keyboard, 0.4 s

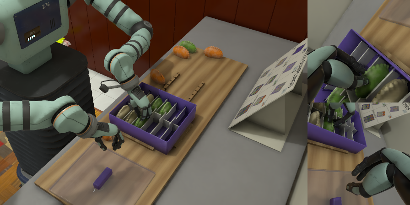R -123 715 576, 0 100 0, 94 0 33, 15, tips 13 26 105, 18 53 106, 3 53 105. L -37 764 747, -1 100 6, -81 -4 59, 1, tips 13 -33 105, 18 -47 106, 3 -46 106. Base. Camera 842, 1 68 73, 100 -1 0

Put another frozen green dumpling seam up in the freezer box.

L> r43 x1
